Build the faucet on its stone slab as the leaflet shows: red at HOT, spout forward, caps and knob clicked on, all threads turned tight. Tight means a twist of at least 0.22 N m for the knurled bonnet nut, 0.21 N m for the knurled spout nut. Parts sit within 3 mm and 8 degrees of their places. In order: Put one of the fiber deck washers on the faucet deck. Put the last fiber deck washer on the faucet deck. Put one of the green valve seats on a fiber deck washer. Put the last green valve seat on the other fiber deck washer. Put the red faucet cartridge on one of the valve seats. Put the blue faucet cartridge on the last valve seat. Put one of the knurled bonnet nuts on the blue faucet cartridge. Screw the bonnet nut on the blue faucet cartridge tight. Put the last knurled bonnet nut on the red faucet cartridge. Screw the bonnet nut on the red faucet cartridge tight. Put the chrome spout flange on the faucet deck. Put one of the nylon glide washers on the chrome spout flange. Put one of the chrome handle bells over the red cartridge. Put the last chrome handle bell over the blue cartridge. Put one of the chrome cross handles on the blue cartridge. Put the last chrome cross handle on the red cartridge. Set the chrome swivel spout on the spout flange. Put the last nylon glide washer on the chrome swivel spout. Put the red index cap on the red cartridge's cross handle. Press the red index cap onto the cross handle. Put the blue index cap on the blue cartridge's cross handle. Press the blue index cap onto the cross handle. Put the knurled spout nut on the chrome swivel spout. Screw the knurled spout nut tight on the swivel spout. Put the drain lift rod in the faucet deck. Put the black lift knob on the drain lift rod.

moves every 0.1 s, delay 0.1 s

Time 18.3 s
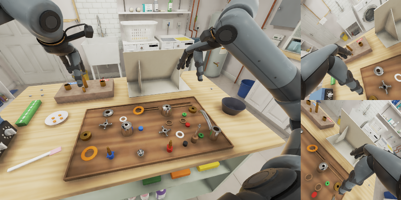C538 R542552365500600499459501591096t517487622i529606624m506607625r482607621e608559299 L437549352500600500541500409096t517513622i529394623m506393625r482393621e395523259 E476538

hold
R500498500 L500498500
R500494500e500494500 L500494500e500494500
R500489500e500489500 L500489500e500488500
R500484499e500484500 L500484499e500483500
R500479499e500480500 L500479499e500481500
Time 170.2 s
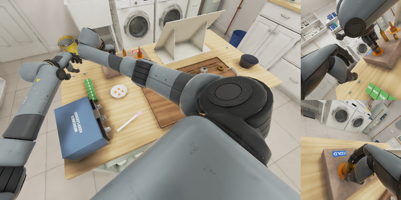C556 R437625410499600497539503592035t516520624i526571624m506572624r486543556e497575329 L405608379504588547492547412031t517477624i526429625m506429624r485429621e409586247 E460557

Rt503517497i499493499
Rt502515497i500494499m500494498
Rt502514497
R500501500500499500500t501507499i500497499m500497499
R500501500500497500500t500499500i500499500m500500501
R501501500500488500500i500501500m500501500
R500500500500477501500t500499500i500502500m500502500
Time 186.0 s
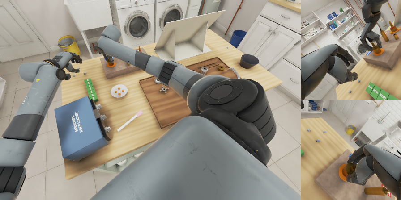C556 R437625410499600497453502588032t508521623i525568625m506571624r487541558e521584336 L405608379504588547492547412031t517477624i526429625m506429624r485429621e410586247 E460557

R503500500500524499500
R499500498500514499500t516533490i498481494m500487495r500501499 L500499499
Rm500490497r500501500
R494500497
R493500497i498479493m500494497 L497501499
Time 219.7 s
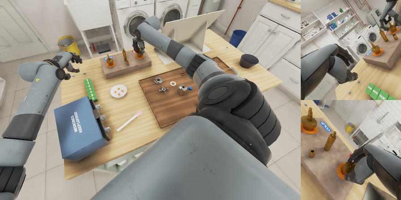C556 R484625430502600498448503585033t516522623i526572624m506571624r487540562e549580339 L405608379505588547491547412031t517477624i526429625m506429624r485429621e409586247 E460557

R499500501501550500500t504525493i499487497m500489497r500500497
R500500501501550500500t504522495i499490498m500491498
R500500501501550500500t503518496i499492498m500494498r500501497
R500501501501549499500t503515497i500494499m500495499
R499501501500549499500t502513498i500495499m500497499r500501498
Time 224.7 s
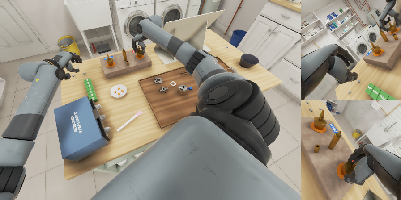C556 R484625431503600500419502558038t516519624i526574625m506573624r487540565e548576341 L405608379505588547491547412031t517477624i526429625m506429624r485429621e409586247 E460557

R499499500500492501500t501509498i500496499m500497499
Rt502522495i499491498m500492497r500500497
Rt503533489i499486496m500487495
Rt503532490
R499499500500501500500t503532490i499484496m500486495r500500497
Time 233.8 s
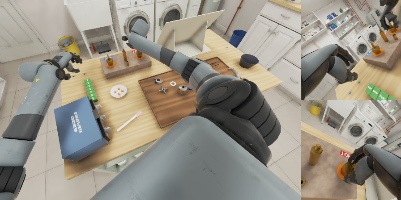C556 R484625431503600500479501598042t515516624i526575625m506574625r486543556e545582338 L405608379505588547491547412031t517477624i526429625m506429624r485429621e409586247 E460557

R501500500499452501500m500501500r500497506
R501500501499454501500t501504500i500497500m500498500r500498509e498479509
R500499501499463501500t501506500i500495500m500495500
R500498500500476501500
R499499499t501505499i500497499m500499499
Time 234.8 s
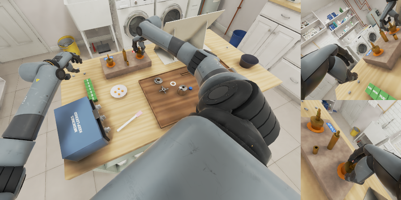C556 R484625430503600499436503577033t515522623i526572625m506571624r487540563e550577340 L405608379505588547491547412031t517477624i526429625m506429624r485429621e409586247 E460557

R499499500501549500500t504526493i499486497m500488497
R499500501501550500500t504523494i499488497m500490497r500500497
R500500501501550500500t503520495i499490498m500491498
R500500501501550500500t503517496i499492498m500494498r500501497
R499500501501550499500t502514497i499493499m500495499
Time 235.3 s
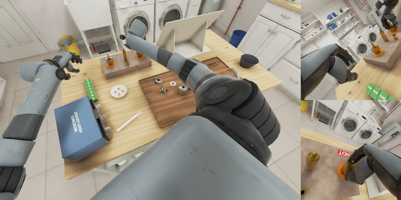C556 R484625431501600499523501597034t516521623i526572624m506570624r487541559e538583339 L405608379505588547491547412031t517477624i526429625m506429624r485429621e409586247 E460557

R499501501500548499500t503513498i500494499m500496499r500501498
R499500501500537499500t503515498m500495499r500501498
R500501501500524499500t503513498i500495499m500496499r500501499
R500501501t501505499i500498499m500498499
R500500501500500499500t500500499i500501500m500501500r500499501
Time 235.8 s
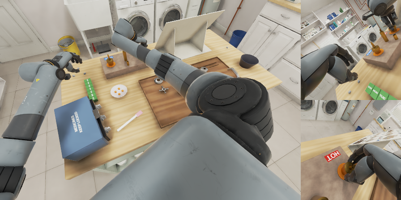C556 R484625431501600499572499569035t515520624i526571625m506571624r487542557e519577339 L405608379505588547491547412031t517477624i526429625m506429624r485429621e409586247 E460557

R500500501500486500500t500499500i500501500m500501500
R500500501500473500500t501499500i500502500m500502500
R501500500499463500500t501498500i500503500m500502500e548513500
R501500499499455500500t500498500m500502500
R501500499499451500500
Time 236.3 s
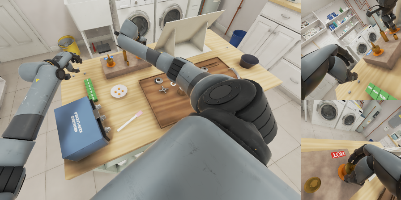C556 R484625431502600500536500593041t515517623i526574624m506573625r487541558e531582339 L405608379505588547491547412031t517477624i526429625m506429624r485429621e409586247 E460557

R501500499499450500500m500501500
R501499499499450500500t501501500m500501500r500499504
R500500500499450500500m500501500r500499506
R500500500499451501500t501502500m500501500
R500499500499453501500t501502500i500499500m500498500r500500506e499480510
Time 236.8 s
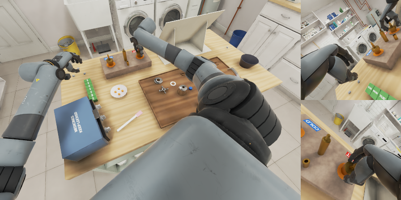C556 R484625430503600499439502580042t516517623i526575624m506575625r487540563e550579339 L405608379505588547491547412031t517477624i526429625m506429624r485429621e409586247 E460557

R500499500499463501500t501505500i500496500m500495500
R500498501500475501500t501505500
R500499500500488501500t501505500i500496500
R500499500500499500500t500508499m500497499r500500499
R500499500500513500500t501521495i499491498m500491497r500500497
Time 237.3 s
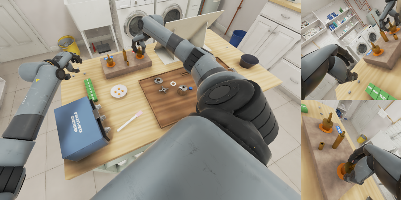C556 R484625430503600500414502551036t517520624i526573625m506571625r487540567e547574342 L405608379505588547491547412031t517477624i526429625m506429624r485429621e409586247 E460557

R500500500500525500500t502532490i499486496m500486494
R500500500500536500500t503529491m500487495r500500497e510515491
R500499500500545500500t503528492i499486497r500500497
R500499501501549500500t503526493i499487497m500487496r500500497
R500500501502550500500t503523494i499488498m500488497r500500497
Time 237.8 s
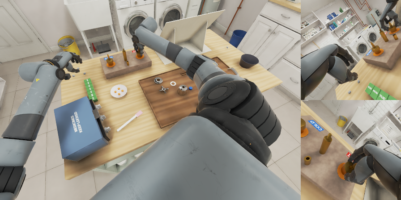C556 R484625430503600498458503591033t516522623i526572624m506570624r487540562e550579339 L405608379505588547491547412031t517477624i526429625m506429624r485429621e409586247 E460557

R500500501501550500500t503521495i499490498m500490497r500500497
R500500501501549500500t502517496i499492498m500492497
R500501501501549499500t502514497i500494499m500494498r500501498
R500501501501549499500t502512498i500495499m500495498r500501498
R500500500500539499500t502513498
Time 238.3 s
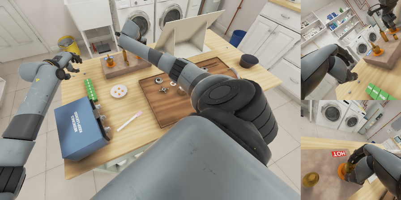C556 R484625431501600499547500588034t516520623i526571624m506570624r487541558e533582339 L405608379505588547491547412031t517477624i526429625m506429624r485429621e409586247 E460557

R500501500500526499500r500501499
Rt501505499i500498499m500498499
R501500500500501500500t501500500i500501500m500499500r500500501
R501500500500487500500t501499500m500501500r500499501
R500500500499475499500t500498500i500502500m500501500
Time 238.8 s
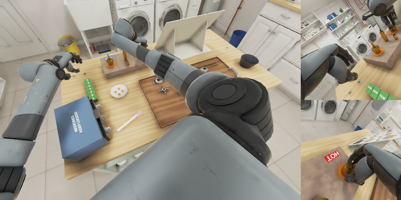C556 R484625431501600500570499572037t515519623i526572624m506571625r487542558e518577339 L405608379505588547491547412031t517477624i526429625m506429624r485429621e409586247 E460557

R500500500499464499500t500498500i500502500m500502500
R501500500499455500500t500498500m500502500e551511499
R501500499499451501500
R501499499499450501500t500499500
R500499499499450501500t500501500i500501500m500502500r500500504
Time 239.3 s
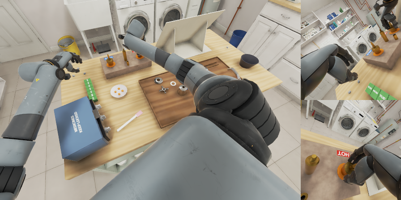C556 R484625431503600499492501600042t516516623i526574624m506573625r487541558e544583338 L405608379505588547491547412031t517477624i526429625m506429624r485429621e409586247 E460557

R500500500499451500500t501502500r500499506
R500500500499451500500
R500499500499453501500t501502500m500499500r500500505
R500498501499462502500t501505500i500496500m500495500
R499499501499474501500t500505500
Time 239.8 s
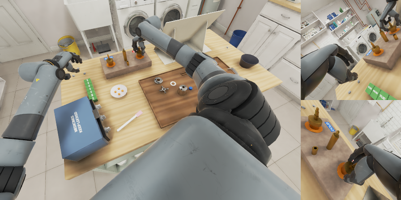C556 R484625431503600500423503564041t517518623i526575624m506574625r487540565e549578340 L405608379505588547491547412031t517477624i526429625m506429624r485429621e409586247 E460557

R499500499500486501500t500505500r500500501
R499499499500495501500t500508499m500497499
Rt502520496i500493499m500492497r500500497
Rt502523494i499491498m500490496
Rt502521495m500491497
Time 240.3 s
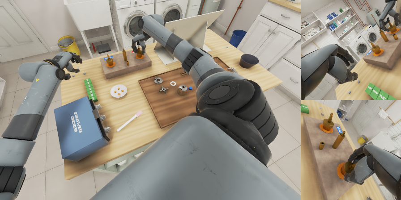C556 R484625431502600500413502549035t517521624i526572625m506571625r487540565e545575342 L405608379505588547491547412031t517477624i526429625m506429624r485429621e409586247 E460557

R499499500500501500500t502522495i499489498m500489497r500500497
R499499500500503500500t502524494i499488498
R499499500500512500500t502525493m500488496r500500497
R500500500500524500500m500489496r500500497
R500500500501535500500t502521495i499491498m500491497
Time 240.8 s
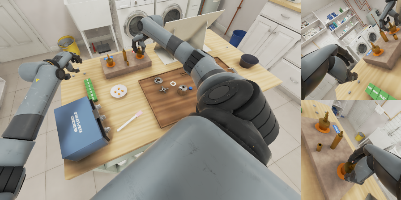C556 R484625431502600499420502560034t516521624i526572625m506570625r487540561e547576341 L405608379505588547491547412031t517477624i526429625m506429624r485429621e409586247 E460557

R500500500501543500500t503518496i499493498m500492497r500501497
R500500500501547500500t503515497i500494499m500493498
R500500500500548500500t503514497i500495499m500494498
R499500501501550500500t502513497r500501499
R499501501501550499500e463500502
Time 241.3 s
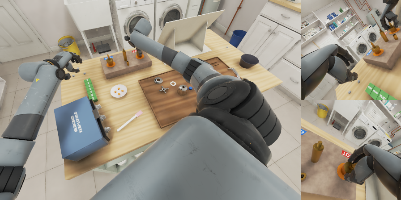C556 R484625430501600499499501600035t516520624i526572625m506570625r487542557e543583338 L405608379505588547491547412031t517477624i526429625m506429624r485429621e409586247 E460557

R499501501501550499500t502516497r500501499
R500501501500550499500t503520496i499493499m500492498
R500501501500542499500t504523495i499492498m500491497
R500501501500528499500t505522495
R500501500500514499500t503510499i500497500m500496499
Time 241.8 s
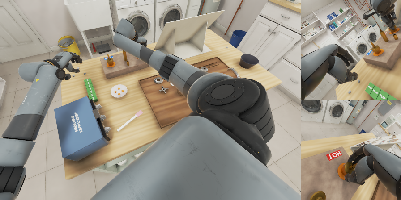C556 R484625431501600499569499572034t514521623i526571624m506571625r486542556e520577339 L405608379505588547491547412031t517477624i526429625m506429624r485429621e410586247 E460557

R501501500500503499500t501499500i500501500m500499500
R501501501500490500500t501498500i500501500m500501500
R501501501500478500500t501498500i500502500m500501500
R500500500499466500500t501498500i500503500m500502500
R501500500499457500500m500502500e550511500
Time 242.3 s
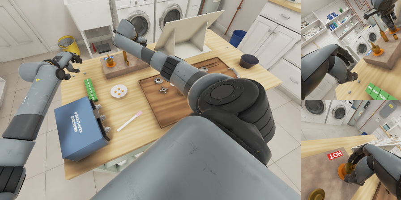C556 R484625431502600500548500588039t515517623i526573625m506572625r486542556e529581338 L405608379505588547491547412031t517477624i526429625m506429624r485429621e409586247 E460557

R501499499499452500500t500499500
R501499499499450500500m500502500r500500501
R500499499499450500500t500501500r500499502
R500499500499450501500t501501500r500499505
R500499500499451501500i500501500r500499505
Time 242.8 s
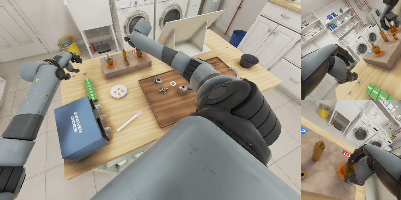C556 R483625430503600499459502591042t515517623i526575625m506575625r487542558e549581339 L405608379505588547491547412031t517477624i526429625m506429624r485429621e409586247 E460557

R501500500499452501500t501501500r500499506
R500499501500459501500t501505500i500495500m500495500r500499506e494480510
R500498501500472501500i500495500
R500498500500485501500t501501500m500494500
R499499499499496501500t501505500m500497499
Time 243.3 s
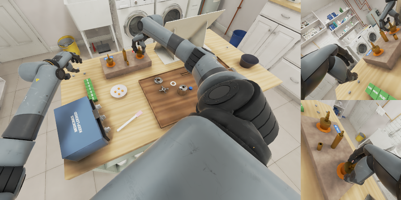C556 R484625431503600500414502552037t516519624i526573625m506572625r487540566e548574342 L405608379505588547491547412031t517477624i526429625m506429624r485429621e409586247 E460557

R500499499499507500500t501518496i499492498m500493497r500500498
R500499499500516500500t502525494i499489497m500490496r500500497
R500499499501524500500
R500499500501530500500t505525494i499487498m500487496r500500497
R500499500500534500500t505523494i499488497m500488496r500500497
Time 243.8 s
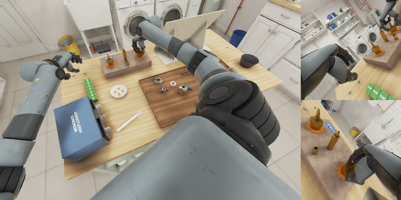C556 R484625430503600499435502576034t514521623i526571624m506571625r487540563e551576340 L405608379505588547491547412031t517477624i526429625m506429624r485429621e409586247 E460557

R500499500500536501500t506527493i499487497m500487495
R500500500501531500500t507530491i499486496m500485494r500500497
R500499500501524500500t509533490i499485496m500484494
R500499500500516500500t510532490m500485495r500501497
R500499500500508500500
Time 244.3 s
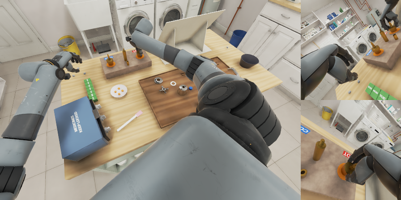C556 R484625430502600499476501597033t512521623i526570624m506570624r487540559e549580339 L405608379505588547491547412031t517477624i526429625m506429624r485429621e409586247 E460557

Rt510530491i499487496m500486495r500501498
Rt510528492i499488497r500501499
Rt509526493m500487496r500501499
R501499501500499500500t504514498i499494499m500493498
R501499501500496500500t499500500i500499500m500499500r500499501
R501499500500494500500t499499500i500501500m500501500r500499501
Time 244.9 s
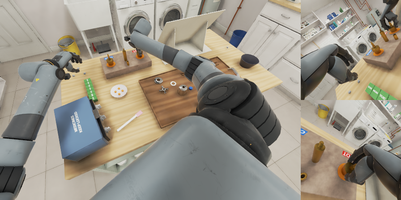C556 R484625430502600499478501598033t515521623i526570624m506571625r486542557e548580339 L405608379505588547491547412031t517477624i526429625m506429624r485429621e409586247 E460557

R501500500500493500500i500502500m500502500
R501500500500493500500t499499500i500502500m500502500
R501500500500494500500t499499500i500503500m500503500
R500500499500489500500t499497499i500504500m500503500
R500500499500479500500i500503500
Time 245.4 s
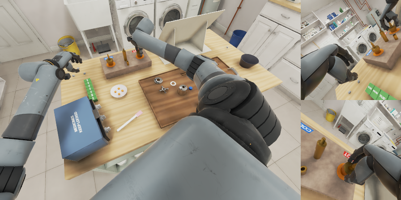C556 R484625431502600500467501594040t513517624i526573625m506573625r487541558e550579339 L405608379505588547491547412031t517477624i526429625m506429624r485429621e409586247 E460557

R500500500499469500500t501499500i500501500r500500502
R500500500499461500500t502501500r500499505
R500499500499462500500t503502501r500499506
R500499500500471501500r500499506
R499499500500482501500r500500504
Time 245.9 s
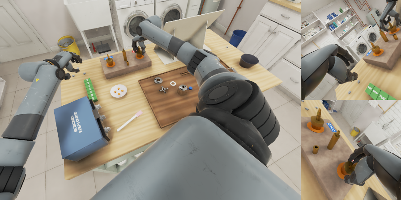C556 R484625431503600499421503561043t515516623i526576625m506575625r487540562e549574341 L405608379505588547491547412031t517477624i526429625m506429624r485429621e409586247 E460557

R499500499500492500500t501501500
hold
Rr500500501
Rt501506500i500495500m500494500
hold
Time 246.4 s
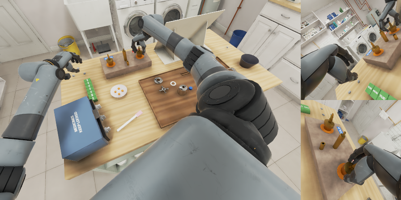C556 R484625430502600500412502548041t516518624i526576625m506575625r487540566e546573343 L405608379505588547491547412031t517477624i526429625m506429624r485429621e409586247 E460557

Rt500501500i500495500m500494500
Rt500505499i500498500m500498499
Rt501518496i499492498m500492497r500500498
Rt503530492i499487497m500487495r500500497
R500499500500501500500t504534489i499485496m500485494
R500499500500503500500t504534489i499484496m500484494r500500497
R500499500500508500500i499483496r500500497
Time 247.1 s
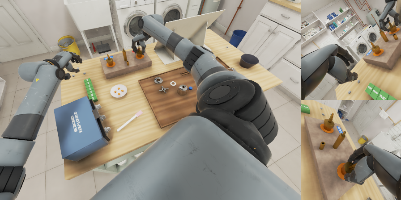C556 R484625430502600499412502548033t516521623i526571625m506570624r487540564e546573343 L405608379505588547491547412031t517477624i526429625m506429624r485429621e409586247 E460557

R500499500500515500500t505533489
R500499500500523500500r500500497
R500499501501531500500
R501499501501535500500t511534489i499485496m500483494r500500497
R501499501501536500500e501506497
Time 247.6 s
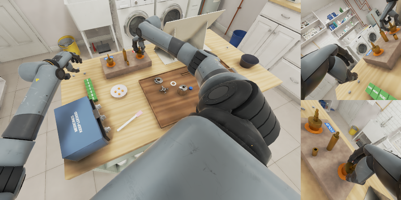C556 R484625430503600499433502574033t510521623i526570625m506571625r487540560e551576340 L405608379505588547491547412031t517477624i526429625m506429624r485429621e409586247 E460557

R500499500500533500500
R501499501501527500500t512534489r500501499
R499500500501517501500
R498500499500508500500t513533489i499484495m500488495
Rr500501499
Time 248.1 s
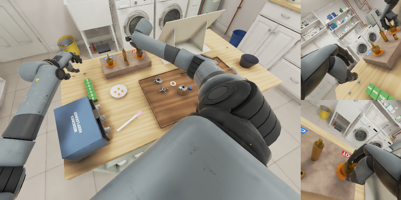C556 R484625431502600500477500597031t511522623i526571625m506567624r487541558e550579339 L405608379505588547491547412031t517477624i526429625m506429624r485429621e409586247 E460557

hold
R498499499t514533489i498483495r500501499
R497499499500500501500t509519496i499490498m500493498
R497499499500496501500t501502500i500499500m500499500r500500501
R497499499500494500500t500499500i500501500m500501500r500499501
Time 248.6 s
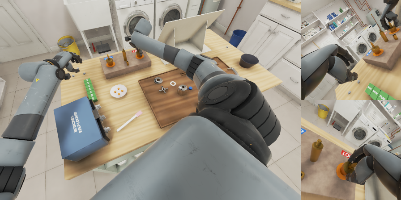C556 R484625431502600500476501597032t511521623i526571625m506568624r486542557e549579339 L405608379505588547491547412031t517477624i526429625m506429624r485429621e409586247 E460557

R497500499499493500500t500499500i500501500m500501500
R498500499499493500500t501499500i500502500m500502500
R499499499500494500500t501498500i500503500m500502500
R499500499500490500500t503496500i500505500m500506500r500499503
R499500499499481500500t505497500i500503500m500506500r500499505
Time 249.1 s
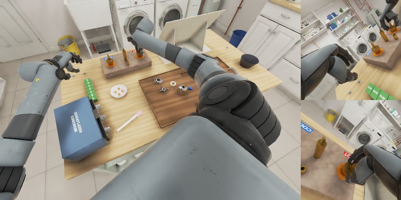C556 R484625431502600500465501594038t511518623i526574625m506571625r487541558e551578339 L405608379505588547491547412031t517477624i526429625m506429624r485429621e409586247 E460557

R500500499499478500500t505499500i500501500r500499506
R501499500500483501500t503501500i500499500m500501500r500500506
R501499500500489501500
Rt501502500
R499500500500499500500r500500501
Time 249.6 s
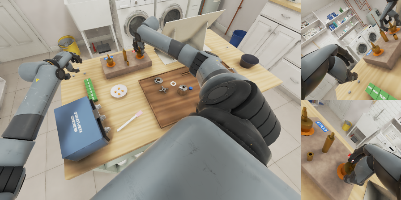C556 R484625431502600499439502579043t516517623i526576625m506576625r487540566e552576340 L405608379505588547491547412031t517477624i526429625m506429624r485429621e409586247 E460557

R500500500
Rt500504500i500495500m500495500r500500501
hold
Rt500499500i499495500m500495500
Rt500499500i500499500m500495500
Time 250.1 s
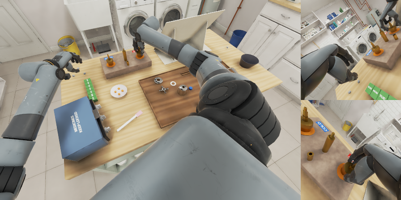C556 R484625431502600500439502579037t517519623i526573625m506572625r487540567e552576340 L405608379505588547491547412031t517477624i526429625m506429624r485429621e409586247 E460557

Rt500505499i500497499m500498499
Rt501518497i499491498m500493497r500500498
Rt502525495i499488497m500490496r500500497
Rt502523495
R500500500500501500500i499487497m500489496r500500497
R500500500500503500500r500500497
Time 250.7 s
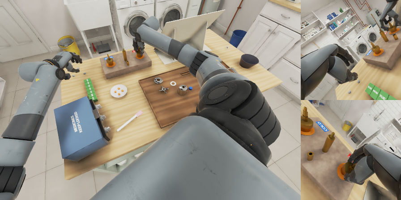C556 R484625431502600499439502580033t517521623i526571625m506570624r487541564e552576340 L405608379505588547491547412031t517477624i526429625m506429624r485429621e409586247 E460557

R500500500500511500500t502522494
R500500500500525500500r500500497
R501500500501531500500t505526493i499486497m500488496
R501500500501526500500t508529492i499485496m500486495r500500497
R499500499500516500500t510532491i499483496m500485495r500501497
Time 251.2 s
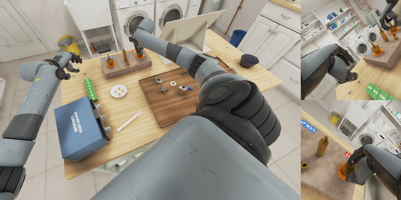C556 R484625431502600500470501596032t511521623i526570625m506570624r487541560e550579339 L405608379505588547491547412031t517477624i526429625m506429624r485429621e409586247 E460557

R499500499500507500500t511531490
Rt512531490i499483495
Rr500501499
hold
Rt508518497i499490498m500492498
Rt501502500i500499500m500499500r500499500
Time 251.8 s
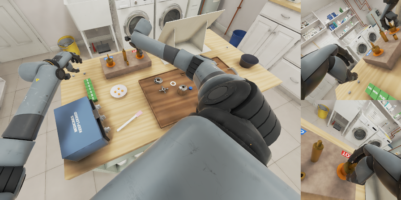C556 R484625431502600500479501598031t511522623i526571625m506568624r486542557e549579339 L405608379505588547491547412031t517477624i526429625m506429624r485429621e409586247 E460557

Rt500499500i500501500m500501500
Rt500499500i500502500m500501500
Rt501498500i500502500m500502500
Rt501498500i500502500m500502500
Rt503494500i501506500m500507500r500499504
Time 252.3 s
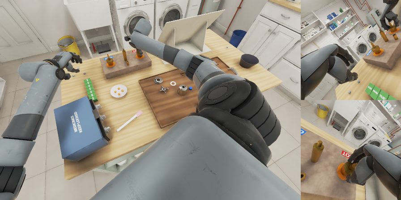C556 R484625430502600500480501598038t510519623i526574625m506572625r487541557e549579339 L405608379505588547491547412031t517477624i526429625m506429624r485429621e409586247 E460557

Rt505495501i500505500m500508500r500499505
Rt505497501i500503500r500499506
Rm500502500r500500506
Rt502501500m500499500
Rr500500503
